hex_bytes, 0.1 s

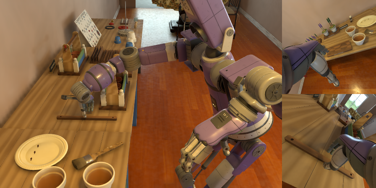R -281 817 1130, 0 100 0, 2 0 100, 38, tips 15 21 124, 21 74 125, 4 74 125, -13 74 122. L 164 471 473, 0 100 0, 96 0 27, 96, tips 15 12 123, 21 -106 124, 4 -106 125, -13 -107 122. Base. Camera 1663, 1 53 85, 100 -1 0

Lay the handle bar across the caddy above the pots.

7FD7FC86C80C7E67FF9B2800800800800800800800800800800800800800800800800800800000800800800800800800800800800800800800800800800
